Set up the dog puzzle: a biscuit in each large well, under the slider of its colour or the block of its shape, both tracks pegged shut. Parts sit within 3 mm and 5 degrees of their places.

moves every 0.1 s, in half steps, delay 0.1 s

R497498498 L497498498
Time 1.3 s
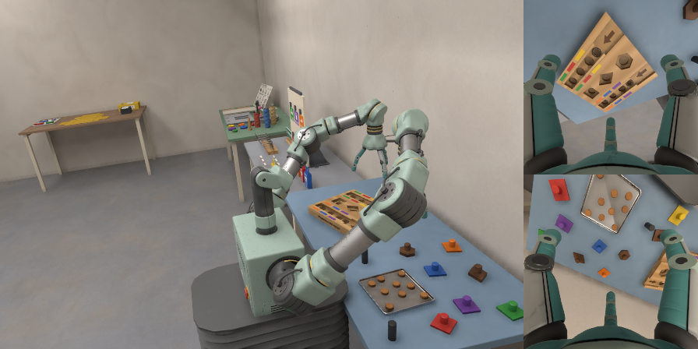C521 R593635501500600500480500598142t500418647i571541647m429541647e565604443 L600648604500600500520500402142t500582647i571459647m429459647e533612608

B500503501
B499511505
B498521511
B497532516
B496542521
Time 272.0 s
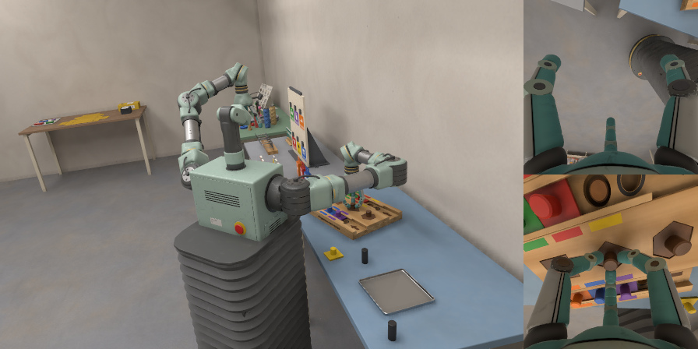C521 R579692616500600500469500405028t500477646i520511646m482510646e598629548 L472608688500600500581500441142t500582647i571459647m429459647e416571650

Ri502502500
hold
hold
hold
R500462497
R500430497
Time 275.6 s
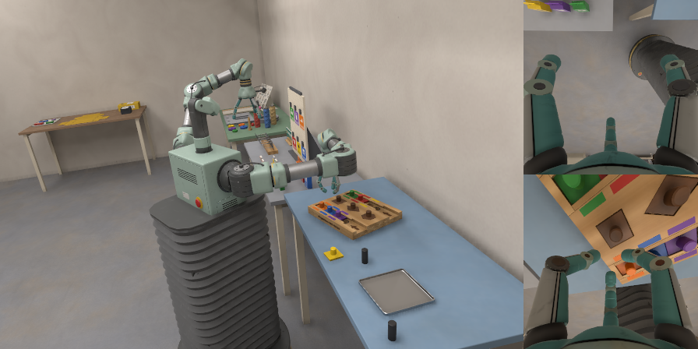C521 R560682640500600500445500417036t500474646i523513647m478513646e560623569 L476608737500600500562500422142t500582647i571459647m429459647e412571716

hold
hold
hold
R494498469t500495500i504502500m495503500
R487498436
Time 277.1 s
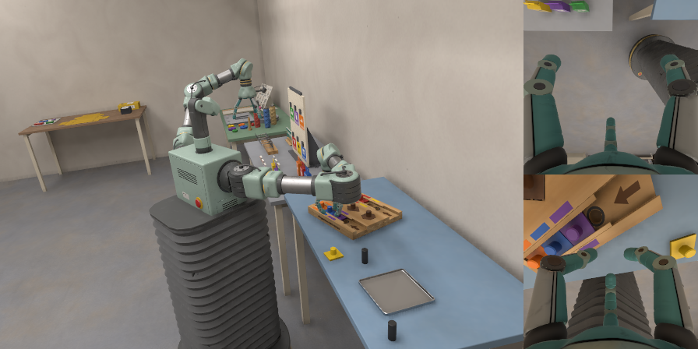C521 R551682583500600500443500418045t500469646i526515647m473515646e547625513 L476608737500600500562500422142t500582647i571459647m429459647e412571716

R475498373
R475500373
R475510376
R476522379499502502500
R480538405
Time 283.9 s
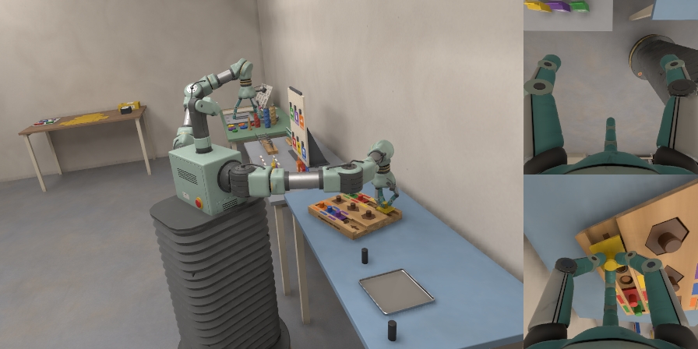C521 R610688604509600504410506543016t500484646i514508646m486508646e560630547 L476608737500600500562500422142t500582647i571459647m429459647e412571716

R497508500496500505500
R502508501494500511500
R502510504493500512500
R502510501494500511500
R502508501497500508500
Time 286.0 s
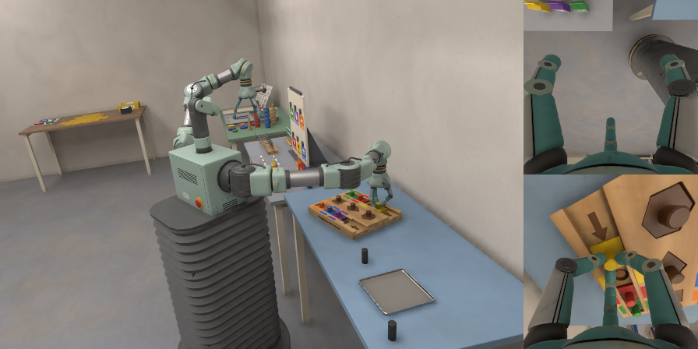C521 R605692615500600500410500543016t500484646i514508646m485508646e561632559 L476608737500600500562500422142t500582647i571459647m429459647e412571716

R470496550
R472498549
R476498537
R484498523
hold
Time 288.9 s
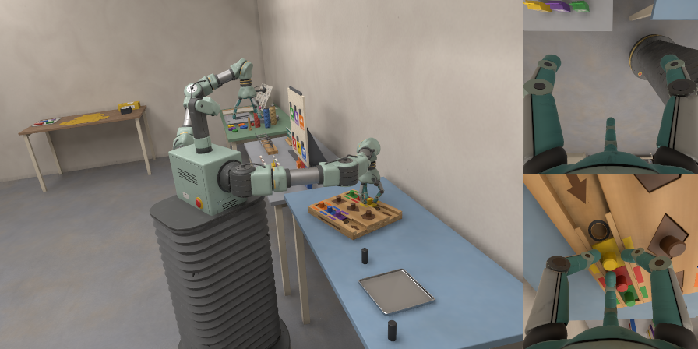C521 R600692625500600500410500543036t500474647i522513647m478513646e560632565 L476608737500600500562500422142t500582647i571459647m429459647e412571716

R487448464500490500500
R475456432500482500500
R466470402500476500500i501500500
R459482384500474500500
R458492375499474502500
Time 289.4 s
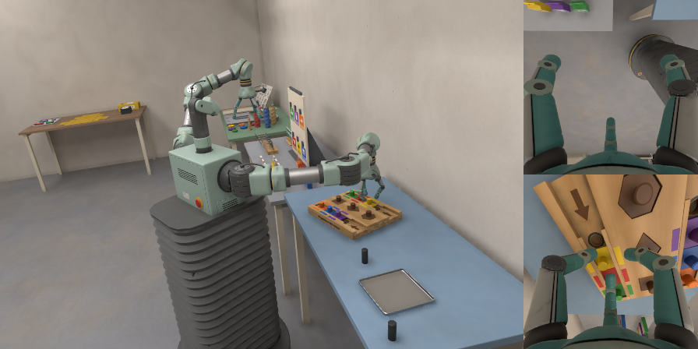C521 R595683612501600500405501532045t500469647i526515647m474515646e560627547 L476608737500600500562500422142t500582647i571459647m429459647e412571716

R458496375499474502500
R459498378499474502500
R456498378500474500500
R456498378500474500500
R457496377499474502500
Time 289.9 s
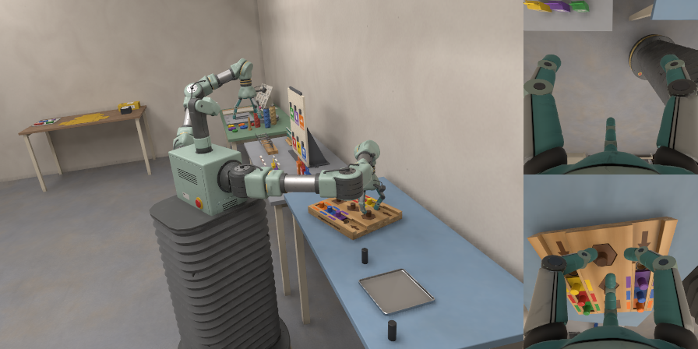C521 R587683587501600500401501514045t500469647i527515647m474515646e553626524 L476608737500600500562500422142t500582647i571459647m429459647e412571716

R457496377499474502500
R457496377499474502500
R457498377500476500500
R459498378500476500500
R459500378500474500500
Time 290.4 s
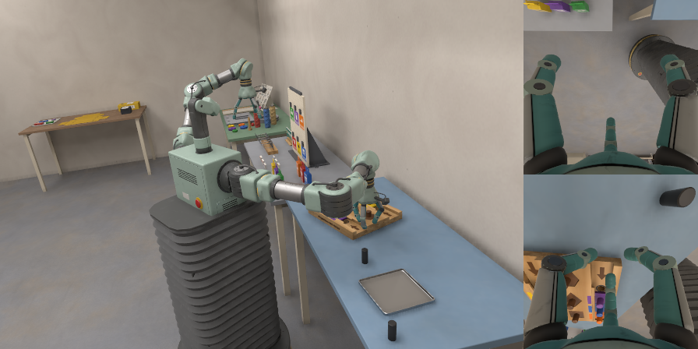C521 R577683555501600500400501492045t500469647i527515647m474515646e534628496 L476608737500600500562500422142t500582647i571459647m429459647e412571716

R459502381499474502500
R464508397499474502500
R471512421500476500500
R480510454498482499500
R491504480
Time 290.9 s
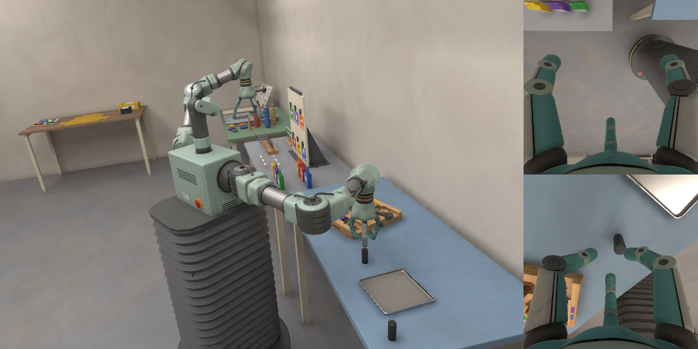C521 R570685532500600501404500472045t500469647i527515647m474515646e518628483 L476608736500600500562500422142t500582647i571459647m429459647e412571716

hold
hold
hold
hold
hold
hold
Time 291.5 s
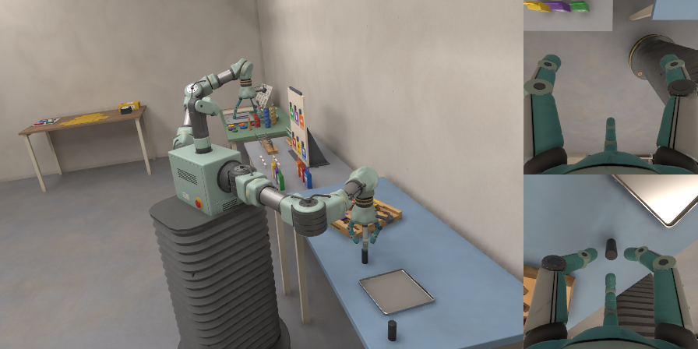C521 R569686531500600500405500470045t500469647i527515647m474515646e517628483 L476608737500600500562500422142t500582647i571459647m429459647e412571716

R496496502
hold
hold
hold
R498520499t500504500i496498500m503498500e503510502 Le504502501
R498540499t500505500m504498500
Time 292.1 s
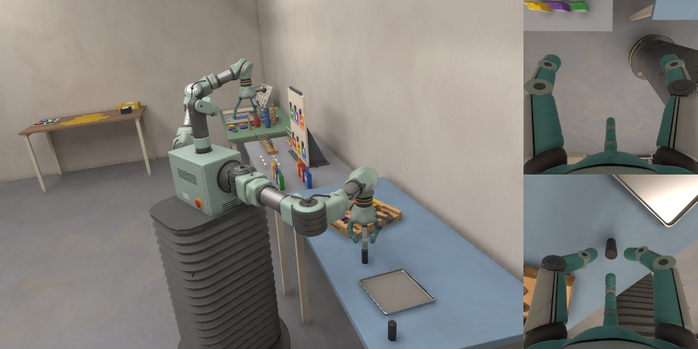C521 R569686531500600500405500470045t500470647i526515647m474515646e517628483 L476608737500600500562500422142t500582647i571459647m429459647e412571716

R497544498t500505500i495497500m504498500
R497532498t500505500i495497500m504498500
Rt500505500i495497500m504498500
R497504500t500505500i495497500m504498500
Rt500505500i495497500m504498500
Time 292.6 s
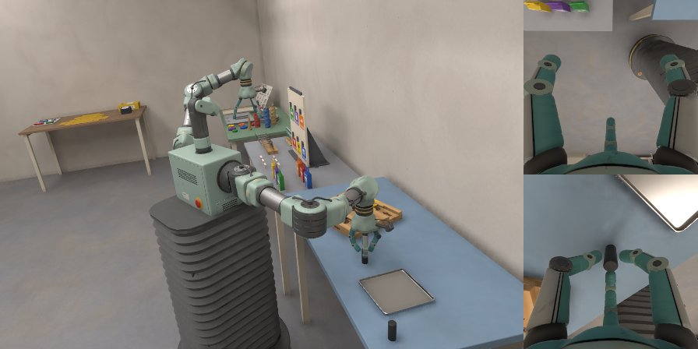C521 R569694530500600500405500470028t500479647i519511647m480511646e517630483 L476608737500600500562500422142t500582647i571459647m429459647e412571716

Rt500505500i495497500m504498500
Rt500505500i495497500m504498500
Rt500505500i495497500m504498500
Rt500501500i498499499m501499500
Rt500505497i493496495m507496496
Rt500509495i487493492m513493493
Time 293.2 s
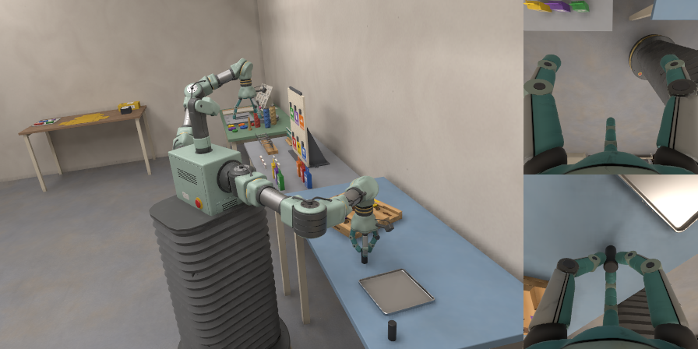C521 R569694531500600500405500470019t500483647i514508648m483510647e517630483 L476608737500600500562500422142t500582647i571459647m429459647e412571716

Rt500512494i485491491m515491491
R497496500
R497492500
R497478500m513492493
R499460502
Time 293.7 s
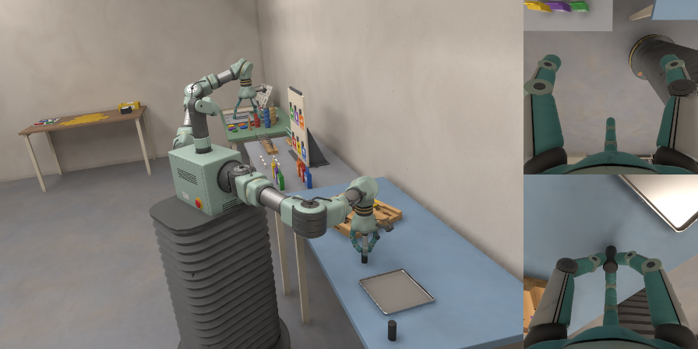C521 R569693531500600500405500470016t500484646i513507646m485509646e517630483 L476608737500600500562500422142t500582647i571459647m429459647e412571716

R501434508502496501500
R505416522502490501500
R517412549500486500500
R529424574500486500500
R538448597500486500500
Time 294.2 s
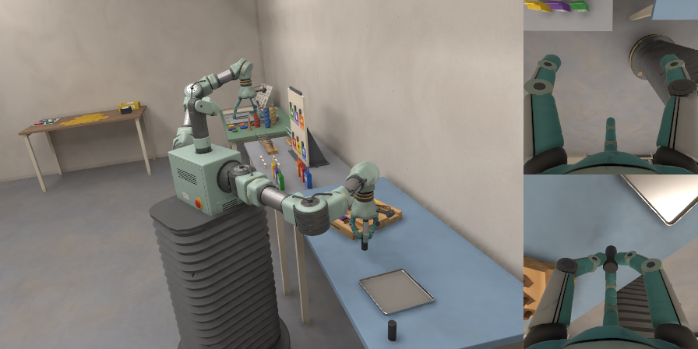C521 R571678536500600500407500464016t500484646i513507646m485509646e524627487 L476608736500600500562500422142t500582647i571459647m429459647e412571716

R544468606500486500500
R544484612500486500500
R544492612500486500500
R544496612498486499500e575488595 Le504502501
R544496612498486499500
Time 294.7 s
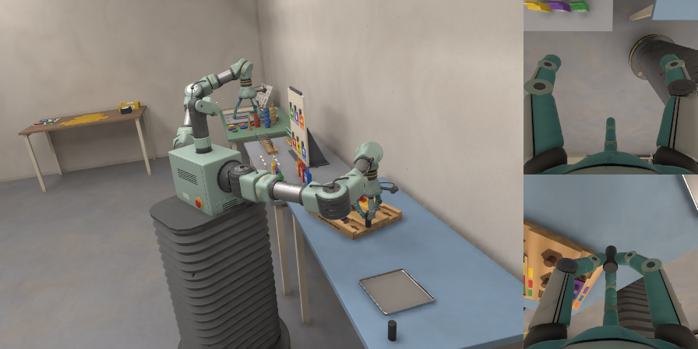C521 R582673560499600500411500454016t500484646i513507646m485509646e543626506 L476608737500600500562500422142t500582647i571459647m429459647e412571716

R544496612501486498500
R543496613501486498500
R543498613501486498500
R546496613501486498500
R546498613501486498500i486493493m513491493
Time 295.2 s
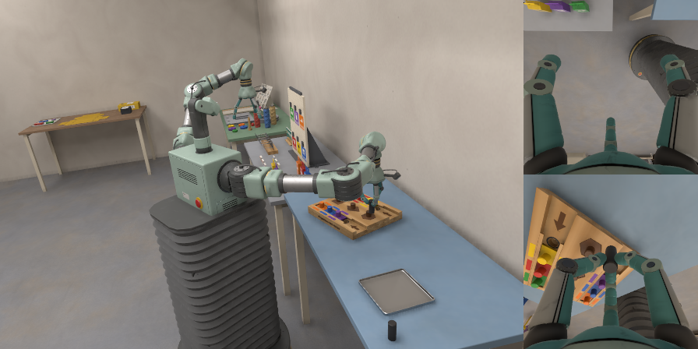C521 R593673586500600500417500445016t500484646i513507646m485509646e555624530 L476608737500600500562500422142t500582647i571459647m429459647e412571716

R544502612500484500500
R544514609498484499500
R540528601500486497500
R529544576501486498500
R517550549501488498500
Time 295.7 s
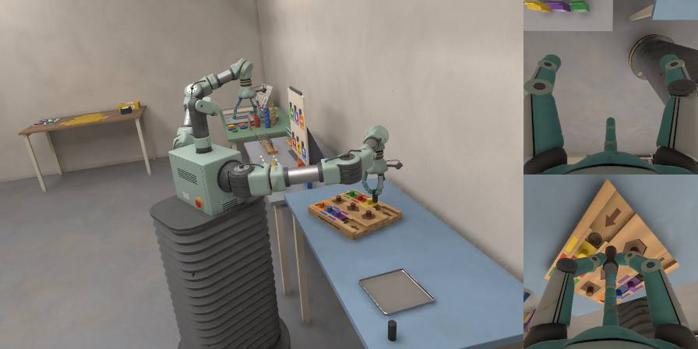C521 R603676611500600499424499435016t500484646i513508646m484509646e560624557 L476608737500600500562500422142t500582647i571459647m429459647e412571716

R508536522501490498500
hold
hold
hold
hold
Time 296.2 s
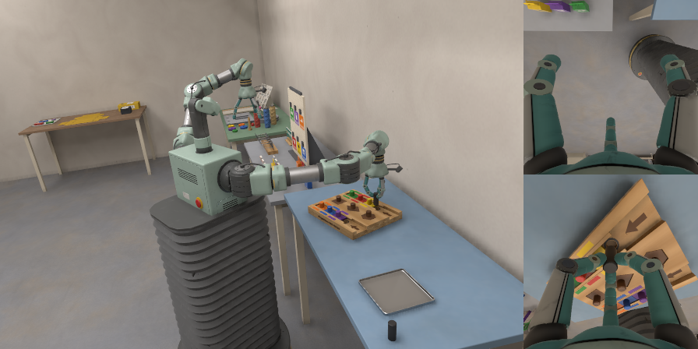C521 R605683615500600500428500431016t500484646i513508646m484509646e561627560 L476608737500600500562500422142t500582647i571459647m429459647e412571716

hold
R498502499
R498506496
R498508496
R497510498
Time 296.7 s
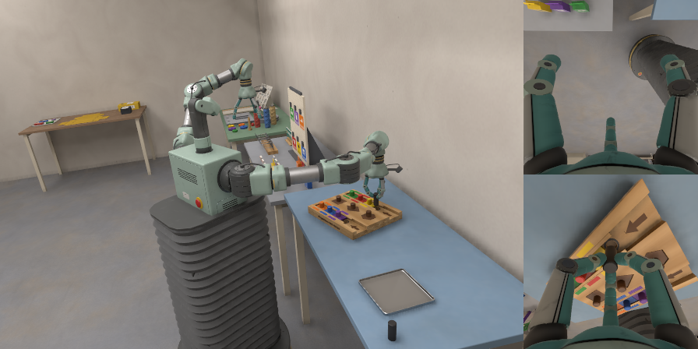C521 R605683615500600500428500431016t500484646i513508646m484509646e561627560 L476608737500600500562500422142t500582647i571459647m429459647e412571716

R498510499
R498512499
R498510499
R496510499
R496510499
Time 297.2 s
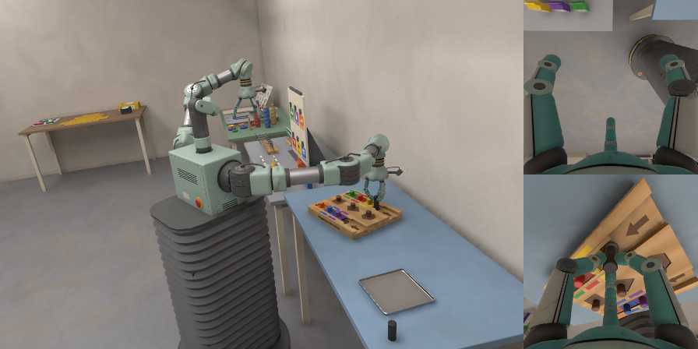C521 R605686615500600500428500431016t500484646i513508646m484509646e561629560 L476608737500600500562500422142t500582647i571459647m429459647e412571716

R497510498
R498510499
R498510499
R497510500
R497510500
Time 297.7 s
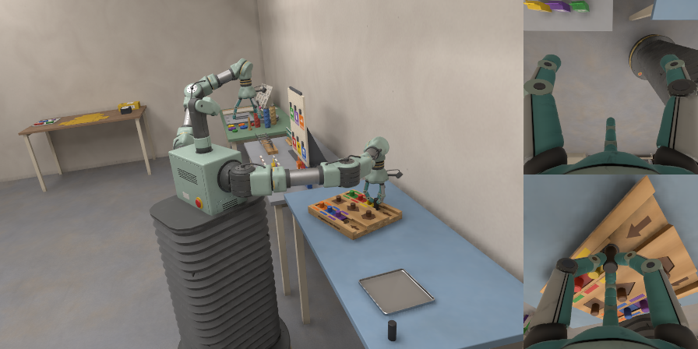C521 R605689615500600500428500431016t500484646i513508646m484509646e561631560 L476608737500600500562500422142t500582647i571459647m429459647e412571716

R497508500
hold
hold
Ri488493494m512492494
Rt500505498i495497498m506496498
Rt500499500i501500500m499500500
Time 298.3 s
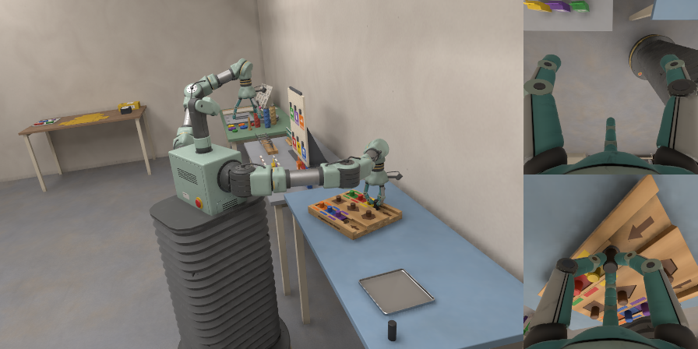C521 R605691615500600500428500431017t500484646i513508646m484509646e561632560 L476608737500600500562500422142t500582647i571459647m429459647e412571716

Rt500498500i501501500m499501500
Rt500497500i502501500m498501500
Rt500496500i503502500m497502500
Rt500493500i508505500m493504500
R497496498t500494500i507504500m495503500
hold
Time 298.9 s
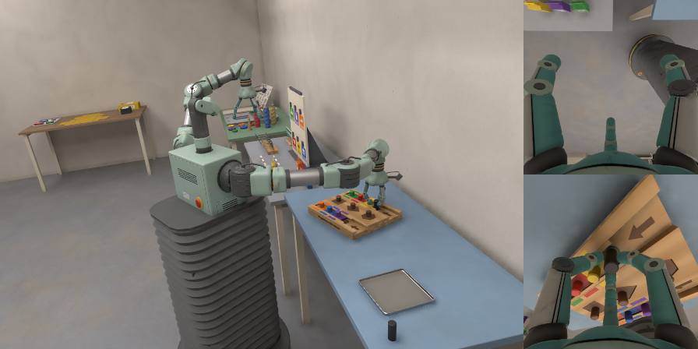C521 R605691615500600500428500431027t500479646i518510647m480511646e561632560 L476608737500600500562500422142t500582647i571459647m429459647e412571716

Rt500498500
hold
hold
R498476499t500495500i504502500m496502500
R495456493
R489448463500502500500m497502500
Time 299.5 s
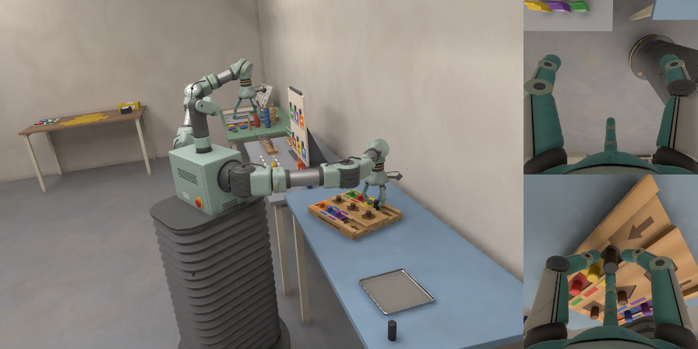C521 R605690615500600500428500431040t500472646i524514647m476514647e561630560 L476608737500600500562500422142t500582647i571459647m429459647e412571716

R479456427
R473472392
R468484376
R466494369500502500500
R466496369
